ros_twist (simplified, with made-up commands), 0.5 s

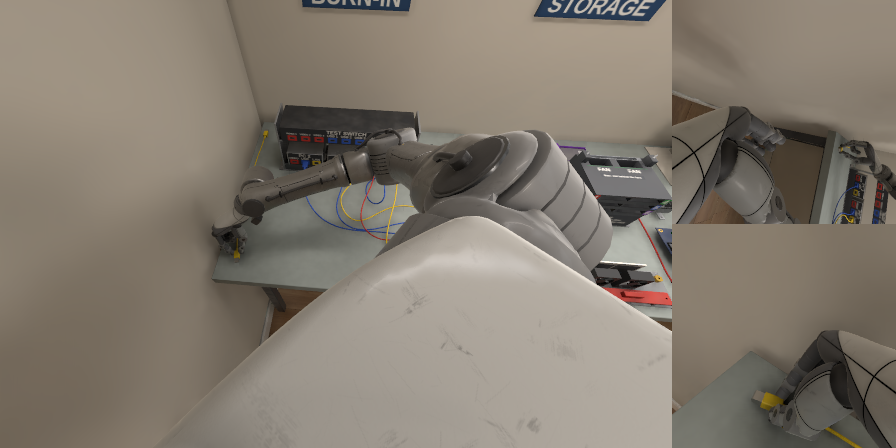R 559 -109 12, -24 20 -95, 63 78 0, 1, tips 16 38 134, 17 62 135, 7 47 74, -11 44 66. L 206 227 51, 33 -93 15, -67 -11 74, 104, tips 9 10 133, 25 -112 135, 6 -113 135, -11 -113 131. Base. Head -47 59. Camera 99 -49 751, 36 -38 -85, -73 -69 0

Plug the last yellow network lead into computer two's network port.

right_twist: {linear: {x: 0.002, y: -0.009, z: 0.070}, angular: {x: 0.01, y: -0.01, z: -0.08}}
right_gripper: {position: 0.000}
right_thumb: {thumb_x: -0.005, thumb_y: -0.029, thumb_z: 0.021}
right_index: {index_x: -0.006, index_y: 0.025, index_z: 0.020}
right_middle: {middle_x: 0.000, middle_y: 0.001, middle_z: -0.011}
right_ring: {ring_x: 0.000, ring_y: 0.004, ring_z: -0.011}
left_twist: {linear: {x: 0.001, y: 0.000, z: 0.000}, angular: {x: 0.00, y: 0.00, z: 0.00}}
left_gripper: {position: 0.104}
left_thumb: {thumb_x: 0.000, thumb_y: 0.000, thumb_z: 0.000}
left_index: {index_x: 0.000, index_y: 0.000, index_z: 0.000}
left_middle: {middle_x: 0.000, middle_y: 0.000, middle_z: 0.000}
left_ring: {ring_x: 0.000, ring_y: 0.000, ring_z: 0.000}
cmd_vel: {linear: {x: 0.000, y: 0.000}, angular: {z: 0.000}}
head: {pan: 0.00, tilt: 0.00}
